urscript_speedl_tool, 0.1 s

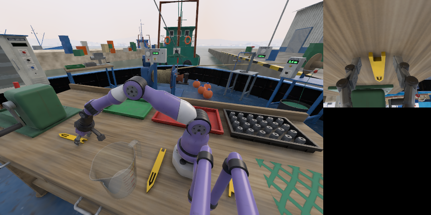R -398 413 400, -48 87 14, -28 0 -96, 52. Camera 432, 0 50 87, 100 0 0

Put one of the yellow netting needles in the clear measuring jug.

speedl(in_tool([0.000, 0.000, 0.000, 0.00, 0.00, 0.00]), a=5)
rq_move(218)
